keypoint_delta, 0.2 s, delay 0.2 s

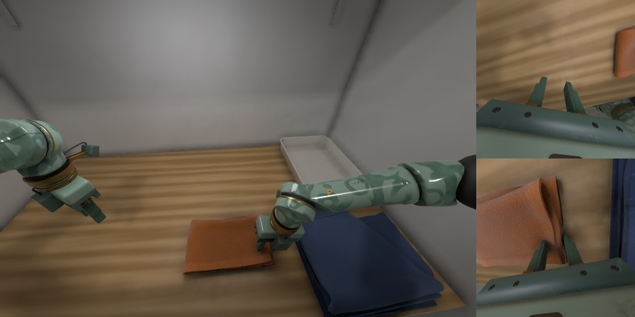R 82 508 214, -20 98 -2, 97 20 10, 33. L -353 372 233, 1 100 0, 91 -1 -40, 35. Base. Head 0 40. Camera 1311, 0 65 76, 100 0 0

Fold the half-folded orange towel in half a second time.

R492499499518505501510498501 B500500500 E499500
